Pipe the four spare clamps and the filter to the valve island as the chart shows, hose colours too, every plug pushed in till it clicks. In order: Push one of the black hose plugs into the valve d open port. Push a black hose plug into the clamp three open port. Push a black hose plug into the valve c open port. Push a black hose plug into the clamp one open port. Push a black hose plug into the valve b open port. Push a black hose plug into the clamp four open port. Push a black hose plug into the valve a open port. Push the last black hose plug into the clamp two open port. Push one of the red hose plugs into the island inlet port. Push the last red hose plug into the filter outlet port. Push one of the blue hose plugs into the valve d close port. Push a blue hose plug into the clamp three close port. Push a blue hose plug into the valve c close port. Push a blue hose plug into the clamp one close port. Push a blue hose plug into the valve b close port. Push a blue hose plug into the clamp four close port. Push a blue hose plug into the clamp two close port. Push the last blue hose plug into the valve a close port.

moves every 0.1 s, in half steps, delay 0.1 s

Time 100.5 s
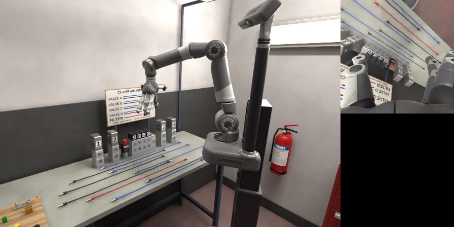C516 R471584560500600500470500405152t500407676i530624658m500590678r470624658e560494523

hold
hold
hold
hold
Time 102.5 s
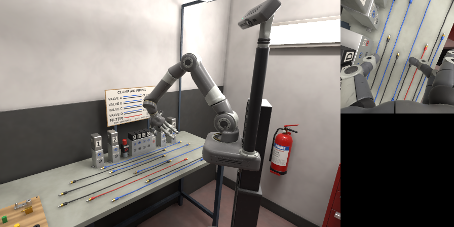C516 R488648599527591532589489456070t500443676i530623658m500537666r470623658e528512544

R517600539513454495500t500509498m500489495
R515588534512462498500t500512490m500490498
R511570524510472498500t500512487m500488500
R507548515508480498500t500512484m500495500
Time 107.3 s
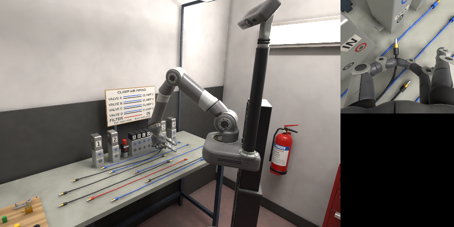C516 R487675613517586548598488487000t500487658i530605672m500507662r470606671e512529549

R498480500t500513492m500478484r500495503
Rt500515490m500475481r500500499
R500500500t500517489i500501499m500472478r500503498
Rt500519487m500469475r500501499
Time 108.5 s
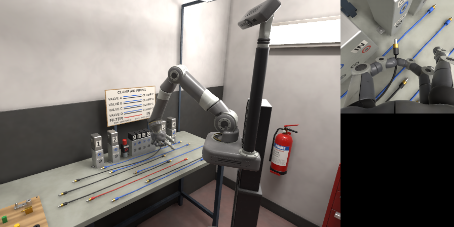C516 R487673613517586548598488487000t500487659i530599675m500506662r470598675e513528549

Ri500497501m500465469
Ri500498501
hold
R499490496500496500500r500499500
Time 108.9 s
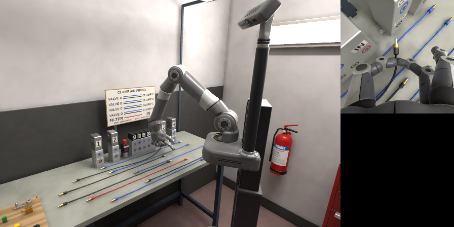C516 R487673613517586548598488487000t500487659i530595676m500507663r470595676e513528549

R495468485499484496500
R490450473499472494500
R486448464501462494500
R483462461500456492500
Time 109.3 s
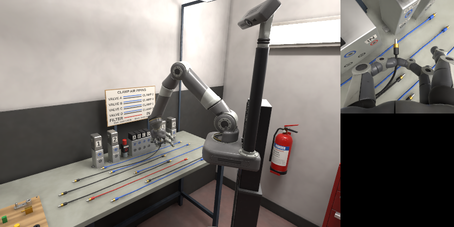C516 R484664608510586551599484507000t500487659i530594676m500507663r470594676e519519544

R483480461500456490500
R483496461500456492500
R481508461502454491500
R479522468503458493500
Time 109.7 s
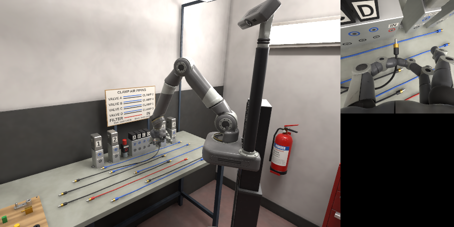C516 R480662599497585553589477541000t500487659i530594676m500507663r470594676e520516537

R474542483503466493500
R471550500501476496500m500464468
R476544513500488500500
R486530513
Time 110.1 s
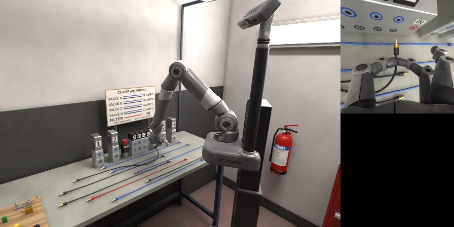C516 R474671598490585553578474556000t500487659i530594676m500507663r470594676e512523535

R495512507500500500500
Rt500522484m500465470r500499500
Rt500519487i500497501m500469475r500496501
Rt500516489i500493503m500474480r500493503
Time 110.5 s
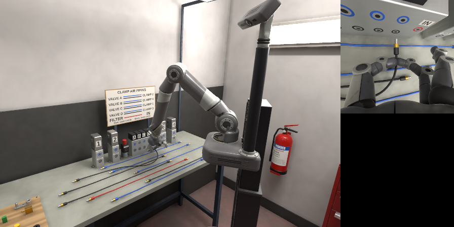C516 R473673599490585552578474556000t500487659i530594677m500507663r470593677e511525536

Rt500513492i500494502m500478485
Rt500512492i500499501m500479485r500499501
Ri500503499r500503499
Ri500504498r500505498
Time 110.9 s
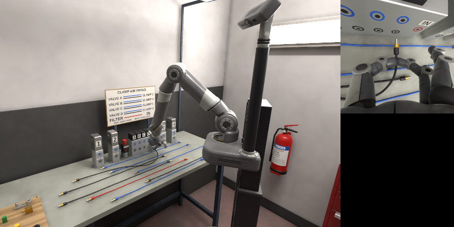C516 R473673599490585552578474556000t500487659i530590678m500507663r470589678e511525536

Ri500503498
Rr500503499
Ri500502499r500502499
hold
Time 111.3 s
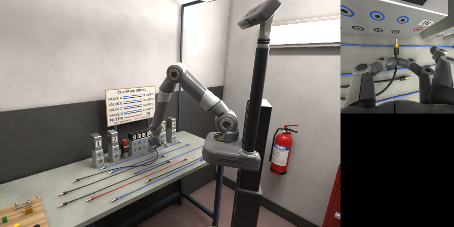C516 R474673599490585552578474556000t500487659i530593676m500507663r470594677e511525536

hold
Ri500501500
hold
hold
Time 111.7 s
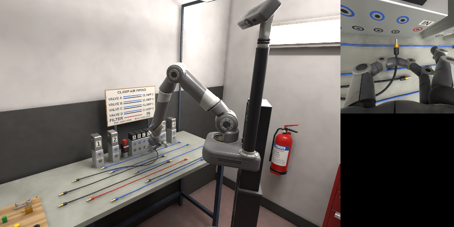C516 R473673599490585552578474556000t500487659i530595676m500507663r470594676e511525536

hold
hold
hold
hold
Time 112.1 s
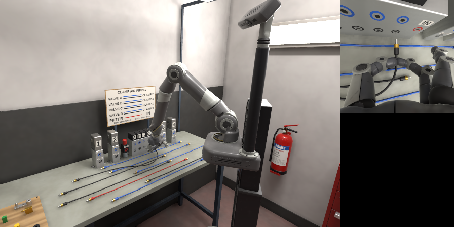C516 R473673599490585552578474556000t500487659i530595676m500507663r470594676e511525536

hold
hold
hold
hold
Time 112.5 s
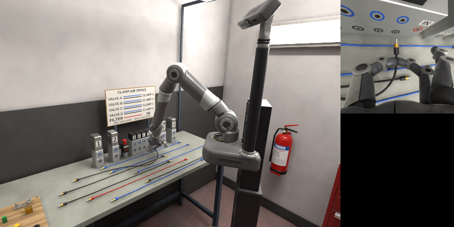C516 R473673599490585552578474556000t500487659i530595676m500507663r470594676e511525536

hold
hold
R493498508500496502500
R486496513502494502500
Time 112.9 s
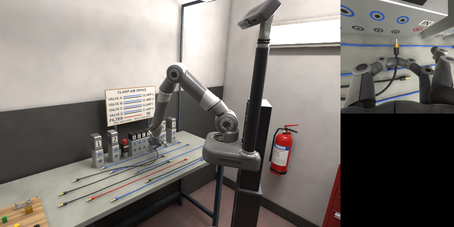C516 R473673600489584553578474557000t500487659i530595676m500507663r470594676e511525536

R487498515
R486498513500498502500
R488498513
R490498512
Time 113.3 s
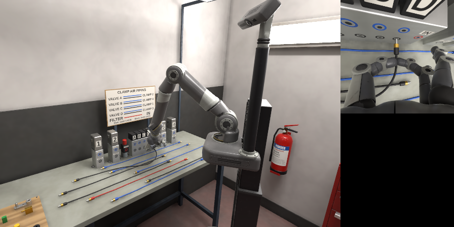C516 R470672603487584553577475559000t500487659i530595676m500507663r470594676e510526537

R490500512
R487500517t500514490m500476482
R488498521t500516489m500473479
R490500521t500518487m500470476
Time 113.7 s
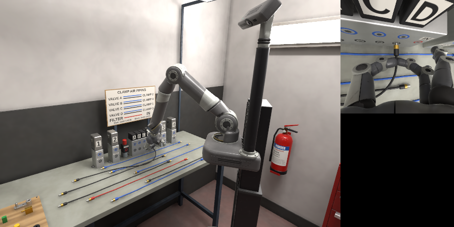C516 R469673605488584553577474559000t500487659i530595676m500507663r470594676e510526538

R486498521t500520486m500468473
R482498522t500522484m500465470
Rt500523483m500464468
R489500515
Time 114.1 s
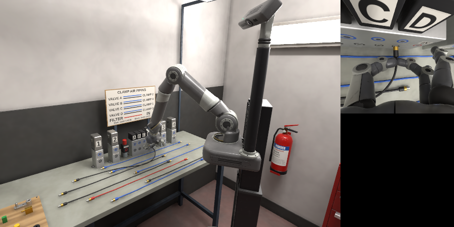C516 R468673607488584552577474559000t500488659i530595676m500507663r470594676e510527539

R493498506
R498500500
R502500498
R503498493
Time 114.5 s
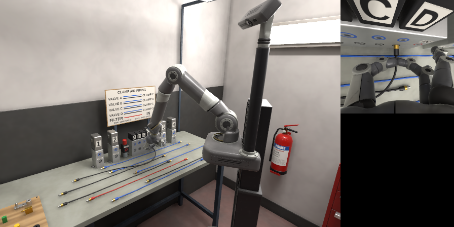C516 R468672606487584553577475559000t500488659i530595676m500507663r470594676e510527538

R503500495
R502500498
Rt500520486i500498501m500468473r500498501
Rt500517488i500493503m500472478r500494502
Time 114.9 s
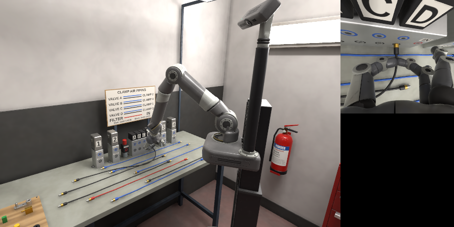C516 R468672605487584553577475559000t500488659i530594676m500507663r470594676e510526537

Rt500514491i500493503m500476483r500493503
Rt500512492i500497501m500479485r500497501
Rt500510493i500503499m500482487r500503499
Rt500503496i500517492m500494492r500516492
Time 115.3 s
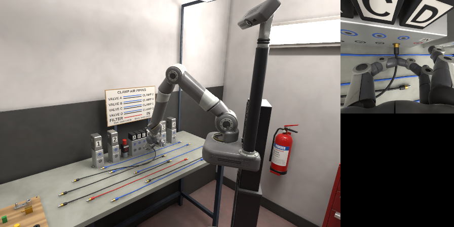C516 R468672605487584553577475559000t500487659i530589678m500507663r470589678e510526537

Rt500495498i500524487m500507496r500529484
Rt500492499i500530481m500512497r500523487
Rt500491500i500522484m500513499r500516489
Rt500494500i500513490m500509500r500512490
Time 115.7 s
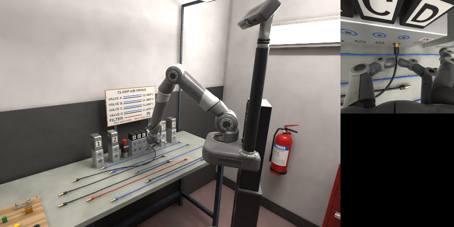C516 R468672605487584553577475559012t500481658i530619661m500516660r470615664e510526537

Ri500506495m500503500
Ri500502498r500506496
Rr500502498
Rr500501500
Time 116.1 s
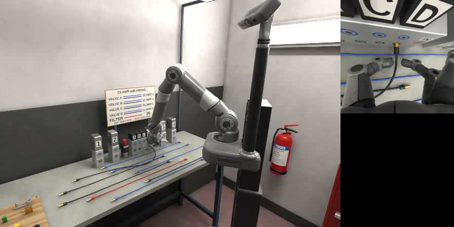C516 R468672605487584553577475559018t500479657i530624657m500520660r470625656e510526537

hold
Rr500503497
R503492493r500503497
R507478484
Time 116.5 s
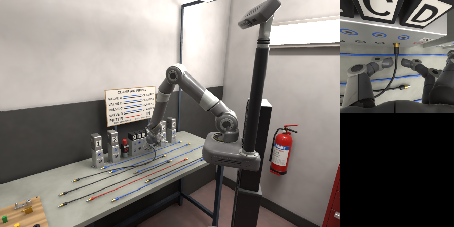C516 R469672604487584553577475559018t500478657i530624657m500519660r470623659e510526537

R514462468r500503497
R525446452500498500500
R508448433500488500500
R468466415498472500500
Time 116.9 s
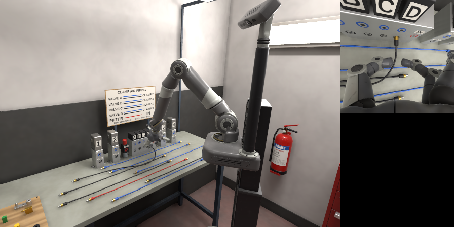C516 R472661594485584552575475562018t500478657i530624657m500519660r470622659e519516531

R431484406498460500500
R413494408498456500500
R409500409497454503500
R409500411495452503500
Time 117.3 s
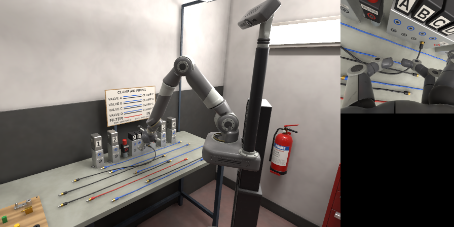C516 R453659573468584543551477583018t500478657i530624657m500519660r470622659e519514524

R411500407495452503500
R413498406497454503500e483512467
R412498402496454501500e481516459
R413498400494452501500e482516483
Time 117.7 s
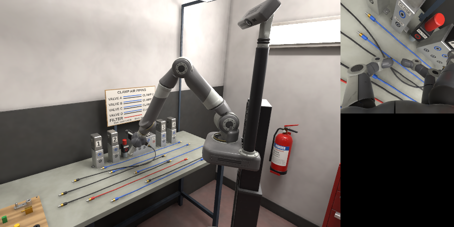C516 R433659551455585526518480596018t500478657i530624657m500519660r470622659e516517517

R416498405494454501500e481518506
R409498399494450501500
R410498403494452501500
R410500405494452501500
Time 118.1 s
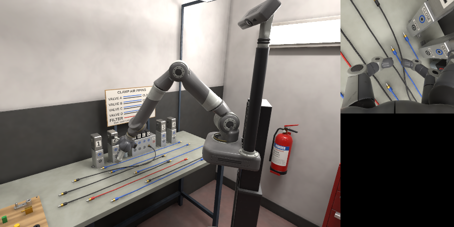C516 R414659529449586506482483597018t500478657i530624657m500519660r470622659e510523516

R409502411496454501500
R406504416496454499500
R404514435494458499500e449570521
R401526476494468501500e444586536
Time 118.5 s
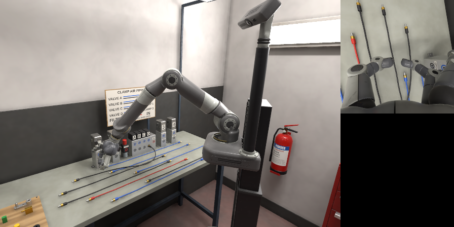C516 R393661510451586486450486585018t500478657i530624657m500519660r470622659e500535516

R404532510496474501500e445598538
R415538522496480501500e451602531
R423542524498484500500
R438536524498488502500
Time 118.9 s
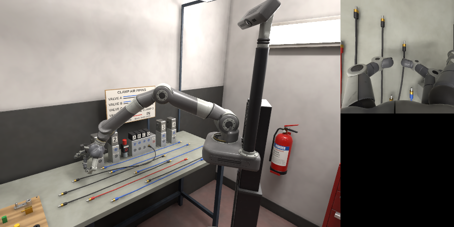C516 R374669512456587476436488575018t500478657i530624657m500519660r470622659e489558521

R452528525498494502500
R471516518498498502500
R490506508
hold
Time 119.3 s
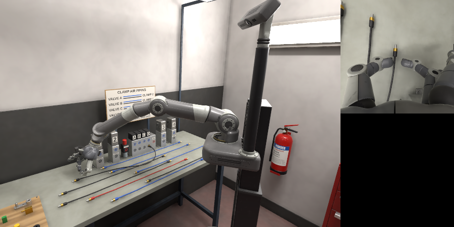C516 R367673516456586474433488573018t500478657i530624657m500519660r470622659e486571524

hold
R502522500500502500500
R502544500500504500500
R502548498500504500500
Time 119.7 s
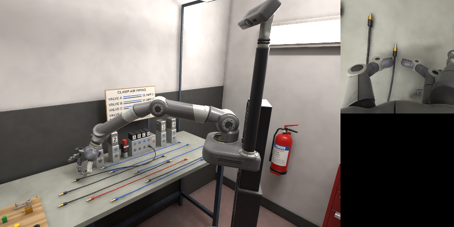C516 R368678516456586475434488574018t500478657i530624657m500519660r470622659e486573524

R500538498
R500530500500502500500
R500520502
R500510500
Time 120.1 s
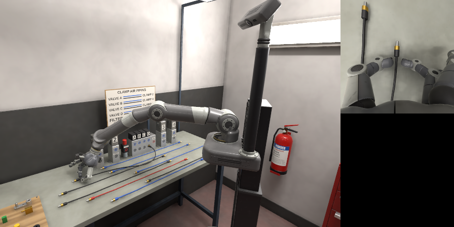C516 R367684515455586475435488575017t500479657i530624657m500519660r470622659e485578523

Rt500500501
R500508502t500500502
Rt500502502m500496501r500502498
Rt500503502
Rt500503501m500495500
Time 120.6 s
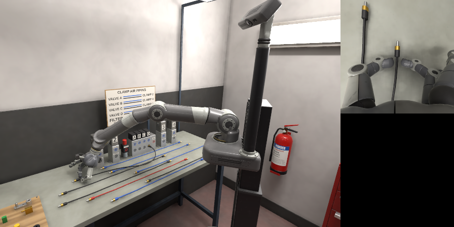C516 R368684515455586475435488575013t500481657i530624657m500517660r470622660e485578523

Rt500503501m500494500r500503497
Rt500503501m500494499
Rm500495500
Rt500502501m500495500
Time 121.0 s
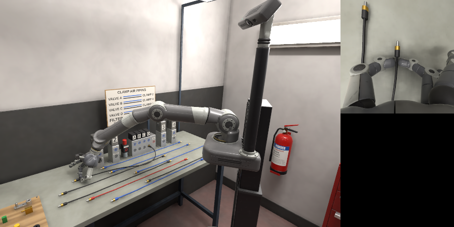C516 R367684515455586475435488575003t500485657i530624657m500511660r470621660e485578523

Rt500503501m500495500
Rm500495500
Rt500504501m500494500
Rt500502499i500499501m500493496
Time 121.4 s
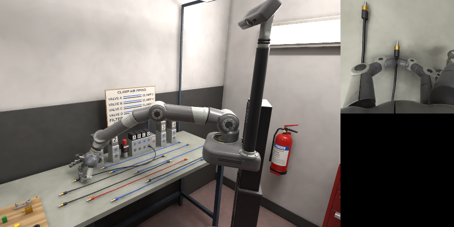C516 R368684515455586475435488575000t500486658i530624657m500509662r470621660e485578523

Rt500511494i500497503m500480487r500500499
Rt500519487i500495505m500470475r500497503
Rt500521486i500492506m500467472r500494505
R500506502i500492506r500493505
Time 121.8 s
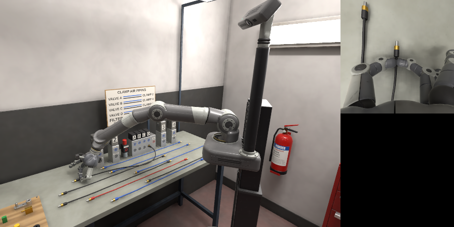C516 R367684515455586475435488575000t500486657i530620661m500507661r470618663e485578523

R500498502i500492506r500492506
R500486502i500492505r500492506
R502468500t500521485i500492505m500467472r500492506
R502454500t500520486i500492505m500468474
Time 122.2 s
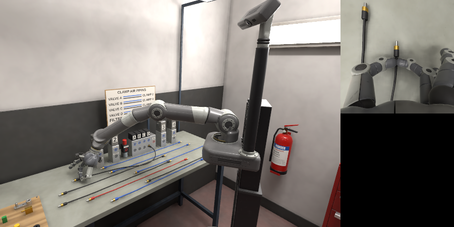C516 R367681515455586476435488575000t500487658i530610668m500507661r470610669e485575523

R500452502t500517489i500492505m500472479r500496503
R500462502t500514492i500492505m500477484r500495503
R500478500t500511494i500492504m500481488r500497502
Ri500491504r500500499
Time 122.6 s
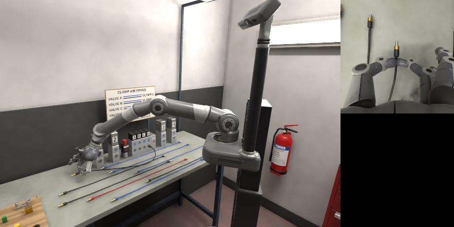C516 R368673515455586475435488575000t500487658i530601673m500508662r470603674e486569523

Ri500492504r500504498
Rr500504497
Ri500498501r500505497
R504496499r500502498
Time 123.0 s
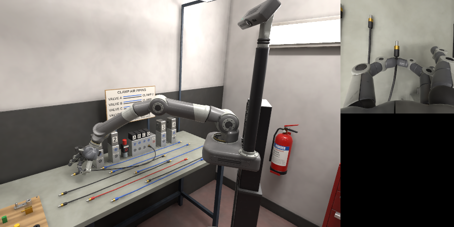C516 R368673515455586475435488575000t500486658i530594677m500508662r470606672e486569523

R522482497500504502500r500498501
R546464494503510503500i500501500r500499500
R567456496505512503500t500512493m500479486r500496502
R576456500505514503500t500514491m500476483r500496502
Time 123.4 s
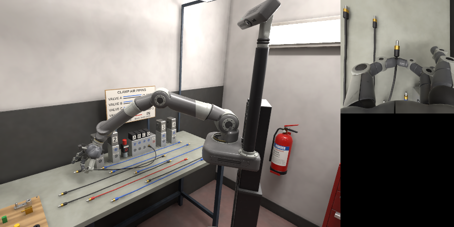C516 R377666515452585480440485579000t500486658i530594676m500508662r470605672e491552520

R582462509505518503500t500517488m500472478r500495502
R592470521507522503500t500519487m500469476r500496502
R598480536509526502500t500521485m500467472r500496502
R596490555509528502500t500522484m500466471r500495502
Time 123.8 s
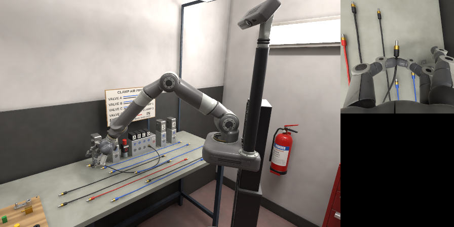C516 R396659519446584492455479587000t500487658i530594677m500507662r470599675e503531520

R591500571509530502500r500496501
R586504578511530502500r500497501
R582502579511530502500t500522484e529468504
R582502579511530502500
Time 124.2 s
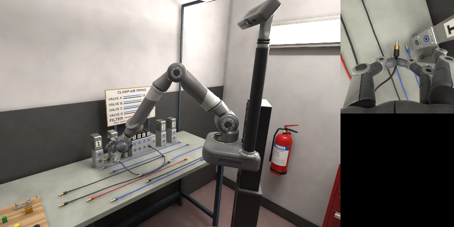C516 R416659536444582511477472593000t500487658i530594677m500507662r470595676e512522525

R581502581513530501500
R581502585512530499500
R581502581512532499500
R581502583512532499500
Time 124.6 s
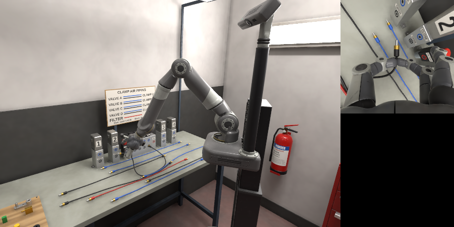C516 R434659555448580531499464593000t500487659i530594677m500507662r470595676e517517524

R581502581512530499500
R581502581512530498500
R581502581512532498500t500522484
R580502579512532498500e498502500
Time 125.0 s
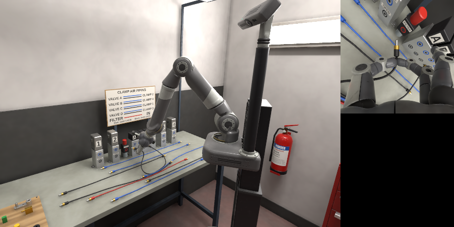C516 R453659573458577548520456588000t500487659i530594677m500507662r470595676e519515524

R580502579513532495500e495504505
R583500581513532495500e493506504
R584502576511530496500
R583502574511530496500
